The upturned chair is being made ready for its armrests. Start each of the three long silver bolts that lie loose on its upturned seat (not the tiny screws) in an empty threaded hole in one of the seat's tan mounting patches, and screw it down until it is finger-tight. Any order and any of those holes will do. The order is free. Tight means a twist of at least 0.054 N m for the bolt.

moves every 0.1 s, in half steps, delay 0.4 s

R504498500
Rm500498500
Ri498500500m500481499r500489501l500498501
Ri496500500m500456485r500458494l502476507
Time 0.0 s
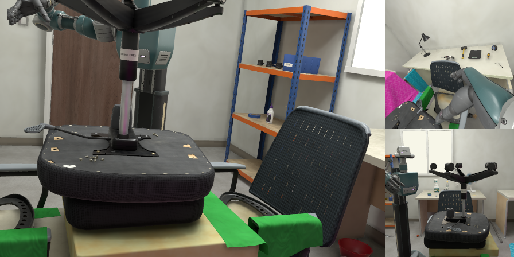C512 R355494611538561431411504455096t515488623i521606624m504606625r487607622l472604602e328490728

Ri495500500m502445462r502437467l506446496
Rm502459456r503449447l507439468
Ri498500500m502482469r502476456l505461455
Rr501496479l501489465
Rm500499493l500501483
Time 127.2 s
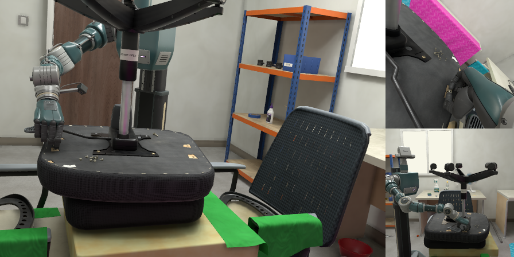C512 R412582518504600492543491410004t518533606i518560608m507545574r490541566l478539560e377531623

Rt500505500i499495499
Rt504506499i496494498
Rt505505499i496495498
hold
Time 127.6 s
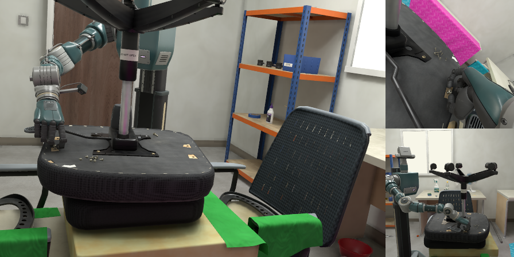C512 R412583518504600492543491410001t508534606i528557608m507545574r490541566l478539560e377531623

Rt504502499
Rt504502499i497498499
Rt505502499
Rt505502499i496498499
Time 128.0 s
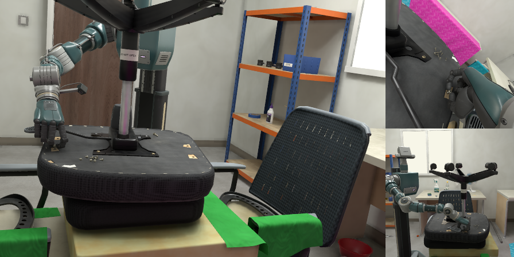C512 R412583518504600492543491410000t510538606i525553607m507545574r490541566l478539560e377531623

Rt505503498
Rt506503498i498497498
hold
Rt503499500i499500500
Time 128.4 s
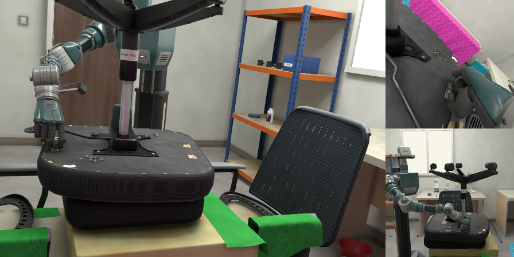C512 R412582518504600492543491410000t513537606i522554608m507545574r490541566l478539560e377531623

Rt501498500i499503500
Rt501497499i499505499
Rt500498499i501504499
R502500501t496499500i504502500
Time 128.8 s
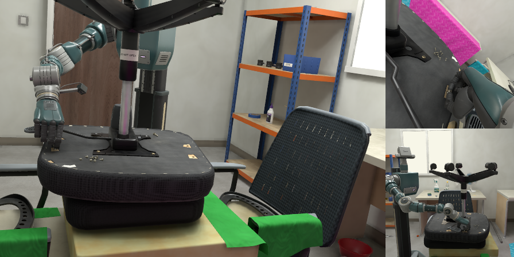C512 R412582518504600492543491410000t517535606i519556608m507545574r490541566l478539560e377531623

Rt492501500i507499500
Rt490502500i508496500
Rt493503500i505496500
Rt499504500i501495499
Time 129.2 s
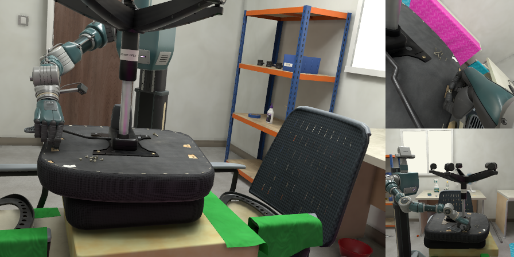C512 R412583518504600492543491410005t518532605i519560608m507545574r490541566l478539560e377531623

Rt503506500i497494499
Rt505506499i496494498
Rt504504499i497496499
Rt504503499
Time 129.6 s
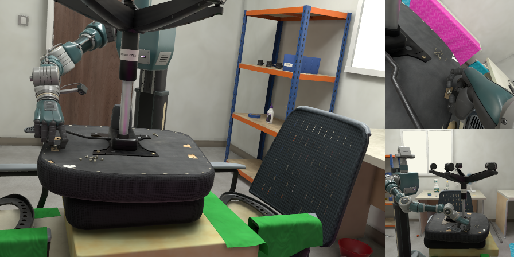C512 R412583518504600492543491410000t508535606i527556608m507545574r490541566l478539560e377531623

Rt504502499i498498499
Rt505502499i497498499
Rt505502498
Rt506502498i497498498
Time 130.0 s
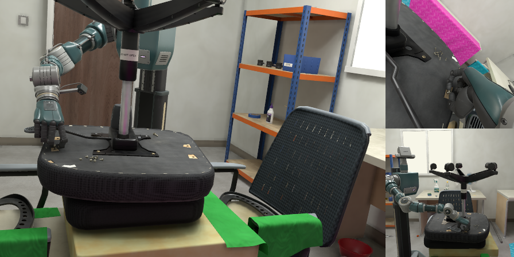C512 R412583518504600492543491410000t510538606i524553608m507545574r490541566l478539560e377531623

Ri497497498
Rt505503498i498497498
Rt504504498
Rt502499500i499502500
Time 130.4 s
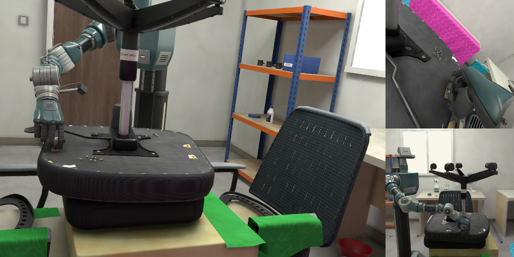C512 R412583518504600492543491410000t513536606i522554608m507545574r490541566l478539560e377531623

Rt502498500i499505500
Rt501498500
Rt498499500i503503500
Rt493500500i506500500
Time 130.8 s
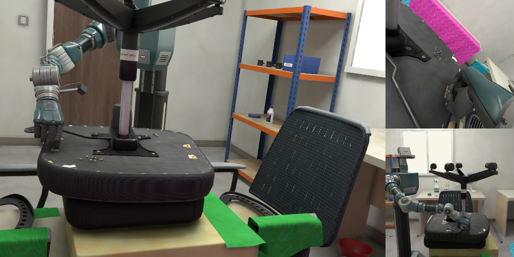C512 R412583518504600492543491410000t517535606i519555608m507545574r490541566l478539560e377531623

Rt490501500i508497500
Rt492502500i507497500
Rt497503499i503496499
Rt502505499i499495498
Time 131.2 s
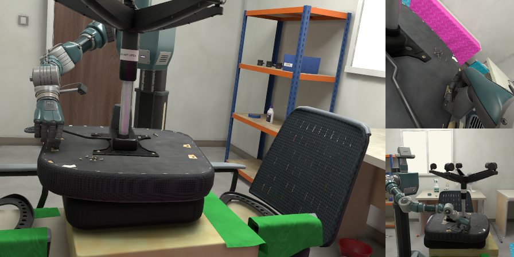C512 R412583518504600492543491410005t517533606i520560608m507545574r490541566l478539560e377531623

Rt504506499i496493498
Rt504505500i496495499
Rt504503499
hold
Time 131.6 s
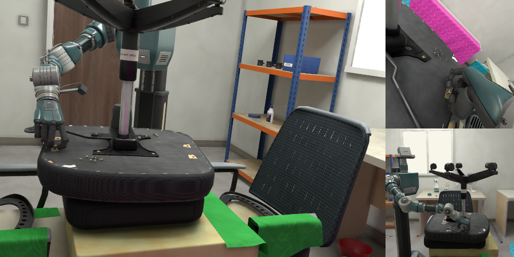C512 R412583518504600492543491410000t508535606i527556608m507545574r490541566l478539560e377531623

Rt504502498i497498498
Rt505502498
Rt506502498i497498498
Ri497498498
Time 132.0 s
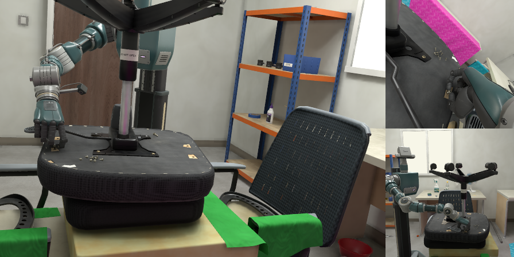C512 R412583518504600492543491410000t511538606i524553608m507545574r490541566l478539560e377531623

Rt505503499
Ri499497499
Rt503499500i500501500
Ri499504500
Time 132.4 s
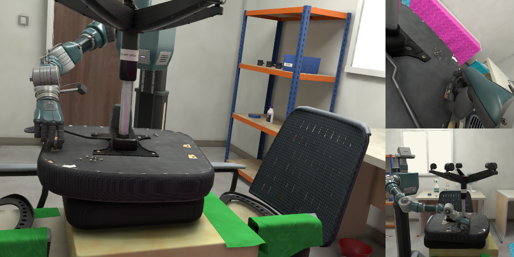C512 R412583518504600492543491410000t514536606i521555608m507545574r490541566l478539560e377531623

Rt502498500i499505500
Rt499498500i500504500
Rt495499500i505501500
Rt491501500i508498500
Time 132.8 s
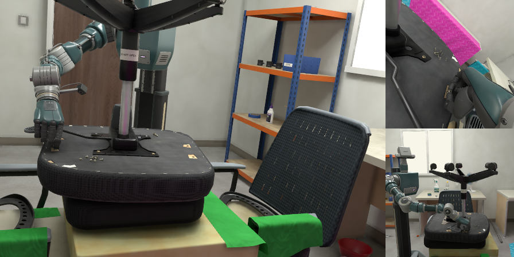C512 R412583518504600492543491410001t517534606i519556608m507545574r490541566l478539560e377531623

Rt490502500i508496500
Rt494503500i504496500
Rt500504499i500495499
Rt504506499i497494499
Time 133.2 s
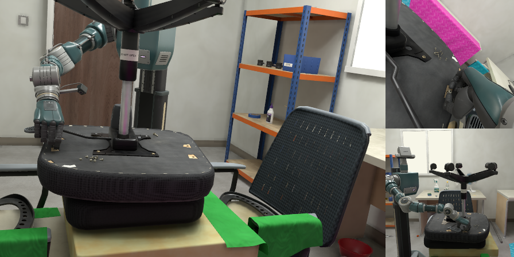C512 R412583518504600492543491410005t515533606i521560608m507545574r490541566l478539560e377531623

Rt505506498i496494498
Rt504504499
Rt504503499
Rt504502499i498498499
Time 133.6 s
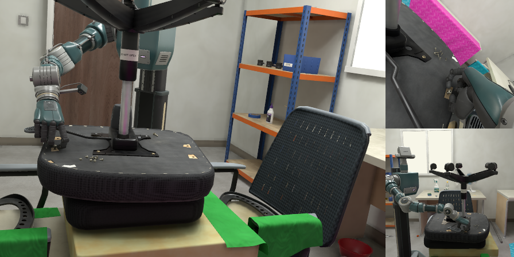C512 R412583518504600492543491410000t509537606i526554607m507545574r490541566l478539560e377531623

Rt505502499
Ri497498498
Rt505503498
Rt505503498i497497498
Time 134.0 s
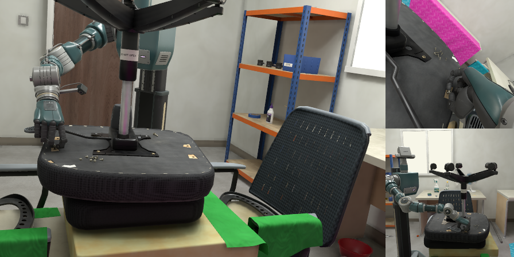C512 R412583518504600492543491410000t511538606i524553608m507545574r490541566l478539560e377531623

Ri498497498
Rt504504498
Rt502499500i500502500
Rt501498499i500505500
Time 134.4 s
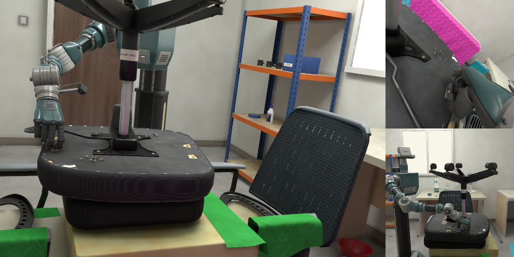C512 R412583518504600492543491410000t514536607i521555608m507545574r490541566l478539560e377531623

Rt500498500i501505500
Rt497499500i503503500
Rt494500500i506499500
Rt492501500i507497500
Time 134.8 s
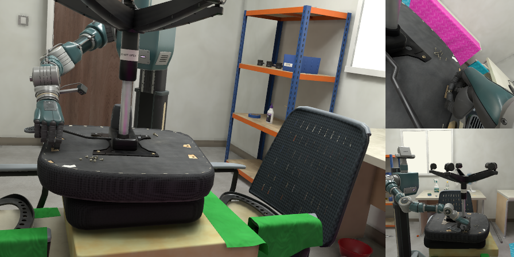C512 R412583518504600492543491410001t516535607i520556608m507545574r490541566l478539560e377531623

Rt494502500i504496500
Rt498503500i501496500
Rt503505499i498494498
Rt505506499i496494498
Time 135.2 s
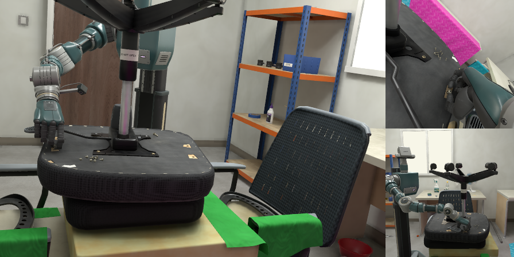C512 R412583518504600492543491410003t510534606i526559608m507545574r490541566l478539560e377531623

hold
Rt504503499
hold
hold
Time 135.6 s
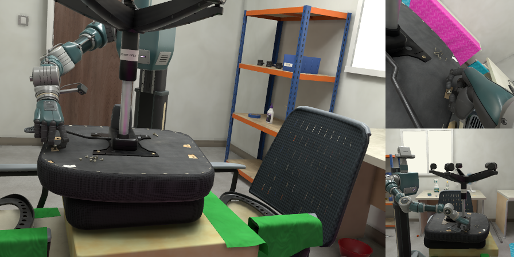C512 R412583518504600492543491410000t509537606i526553607m507545574r490541566l478539560e377531623

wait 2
Rt503503499
Ri498498499
hold
Rt500499500i499501500
Rt499498500i502503500
Rt499497499i503504499
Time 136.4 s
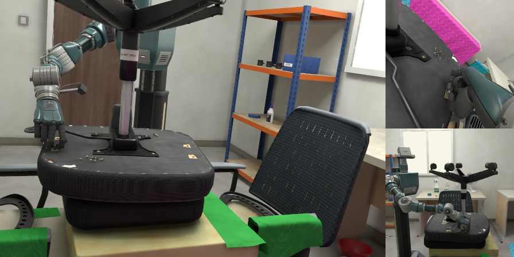C512 R412583518504600492543491410000t511537606i524553608m507545574r490541566l478539560e377531623

Rt498498499
Rt498499500i503501500
Rt497500500i502499500
Rt498501500
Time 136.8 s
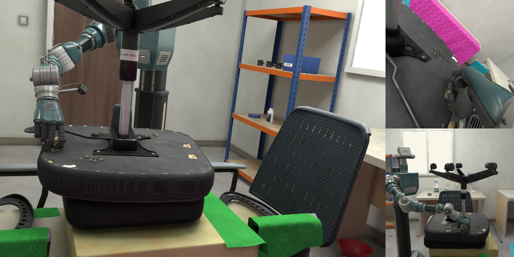C512 R412583518504600492543491410001t510535606i525557608m507545574r490541566l478539560e377531623

Rt500502500i500497500
Rt503504500i498496500
Rt505506499i496494499
Rt505505499i496495498
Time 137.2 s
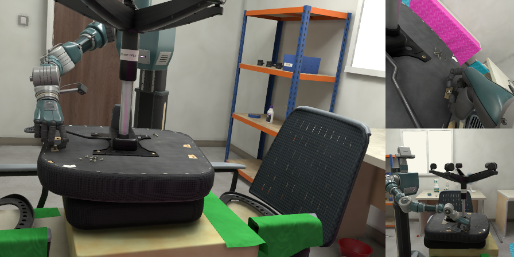C512 R412583518504600492543491410002t508534606i528557608m507545574r490541566l478539560e377531623

hold
hold
hold
hold
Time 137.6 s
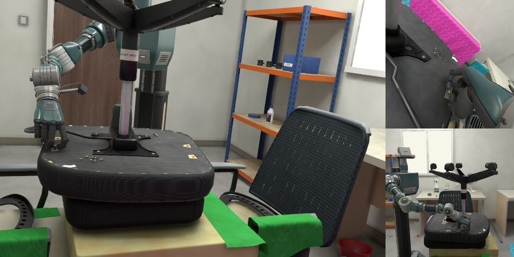C512 R412583518504600492543491410000t510538606i525553608m507545574r490541566l478539560e377531623

hold
Rt503503499
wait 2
Rt500500499i499500500
Rt499498500i501502500
Rt498498500i503504500
Rt498498500
hold
Rt498500500i501500500
hold
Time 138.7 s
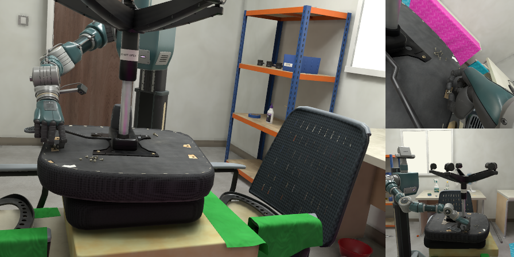C512 R412583518504600492543491410000t510536606i526555608m507545574r490541566l478539560e377531623

Ri500498500
Rt502503499i499497499
Rt504505499i496495499
Rt505506498i496494498
Rt505504499i497496499
hold
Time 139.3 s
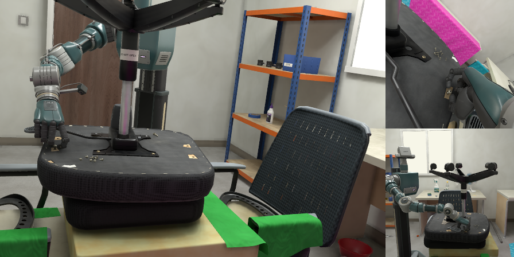C512 R412583518504600492543491410000t508535606i527556608m507545574r490541566l478539560e377531623

Rt503503499
hold
hold
hold
hold
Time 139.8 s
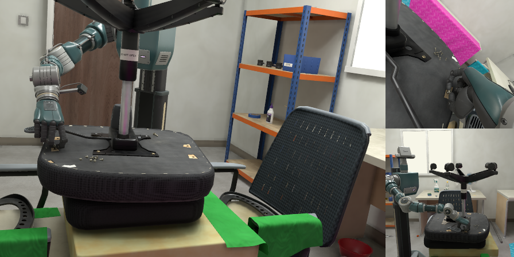C512 R412583518504600492543491410000t511537606i525553608m507545574r490541566l478539560e377531623

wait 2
Rt502503499
Rt499500499i501501499
Rt497498500i503503500
Rt498497500i503504500
Rt501497500i499504501
Rt505497499i495504500
Rt508498500i493503500
Rt499500500i501500500
Rt500500501i500501500
Rt503498501i496503500m499499500
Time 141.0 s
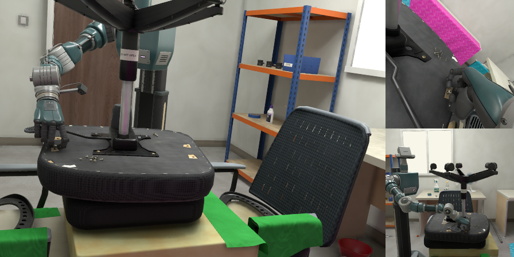C512 R412583518504600492543491410002t509534606i526558608m507545574r490541566l478539560e377531623

Rt505498500r500499500
Rt504498500
hold
R503500503
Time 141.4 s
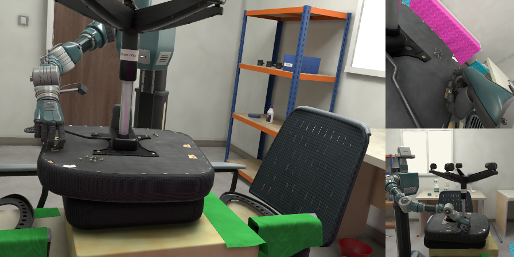C512 R412583518504600492543491410004t512534606i523560608m507545574r490541566l478539560e377531623

hold
hold
R501498503
hold
Rt500504500i500496500
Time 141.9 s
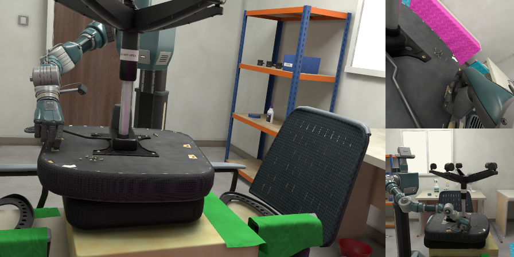C512 R412583518504600492543491410007t517531607i518563608m506544574r490540566l478539560e377532623

Rt500505500i500495500
Ri500495500
Ri501494500
Rt500497500i501494500
Rt500498499i500498499
Rt500501498i500498497m500500498r500501498l501500498
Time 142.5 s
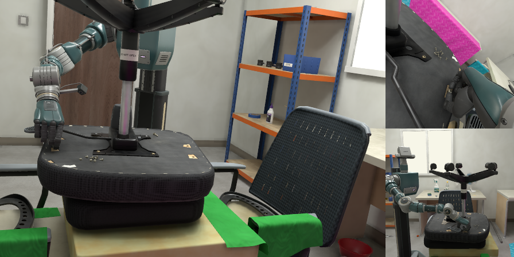C512 R412583518504600492543491410001t517535607i518559608m506544574r490540566l478539560e377532623

Rm500500497r500500497
Ri501497498r500500497l501500497
Rm500500497r500500497
Rm500500497l500500498
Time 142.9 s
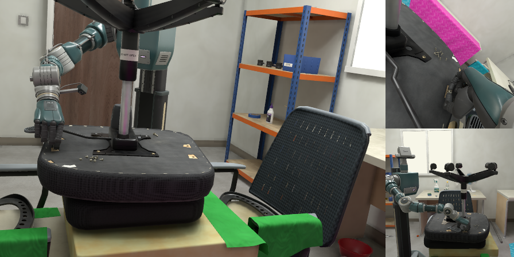C512 R412583518504600492543491410002t517533606i518556608m506544574r490540566l479539559e377532623

Ri500497499r500501498l500501498
hold
hold
hold
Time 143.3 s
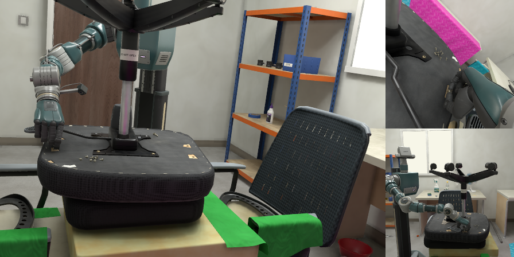C512 R412583518504600492543491410000t517535606i519556608m506544569r490541561l479540555e377532623

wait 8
Rt500503499i500498499m500500501r500500501l500500501
Rt500499500i500503500m500500502r500500502l500500502
Rt500498500i501505500m500500503r500500503
Rt497498500i503504500m500500503r500500503l500500502
Rt494500500i506501500m500500503l500500502
Rt492501500i508497500r500500502
Rt492502500m500501502l501500502
Rt496503500i502495500r500500502
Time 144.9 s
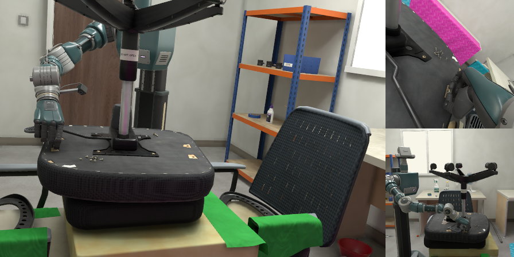C512 R412583518504600492543491410004t517533606i520560608m506544572r491541564l479540557e377532623

Rt501505499i498494499
Rt505506499i496493498m500500501
Rt505504499
Rm500500501r500500501
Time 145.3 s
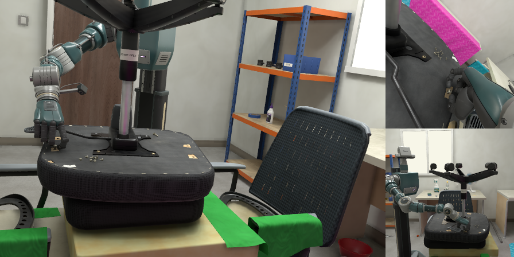C512 R412583518504600492543491410001t507535606i527557608m506544574r491541566l479540559e377532623

Rt504502499i498498499l500500501
Rt504502499i497498499m500500501
Rt505502498i497498498
Rt505502498i496498498
Rt505503498
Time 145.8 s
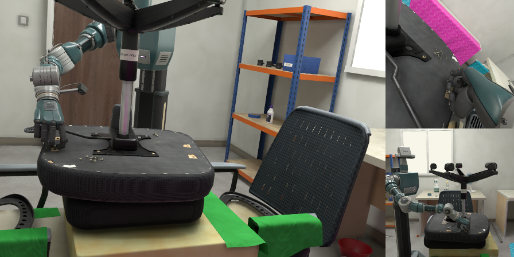C512 R412583518504600492543491410000t511538606i525553608m506544575r491541567l479540560e377532623

Rt505503498
Ri499497498
Rt503499500i499501500
Rt502498500i499504500
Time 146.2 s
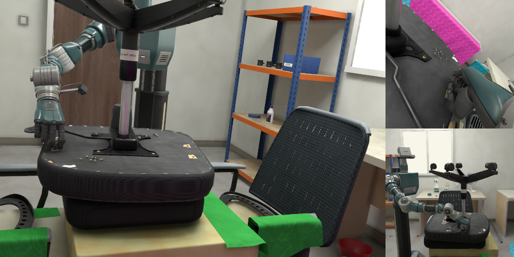C512 R412583518504600492543491410000t515536606i520555608m506544576r491541568l479540560e377532623

Rt501497500i499505500
Rt499498500i501504500
Rt495499500i505501500
Rt491501500i508498500
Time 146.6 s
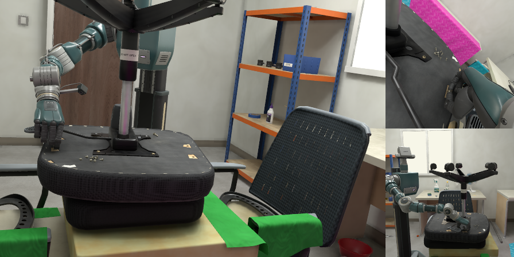C512 R412583518504600492543491410001t518535606i519556608m506544576r491541568l479540560e377532623

Rt490502500i508496500
Rt494503500i504496499
Rt500504500i500495499
Rt504506499i497494498
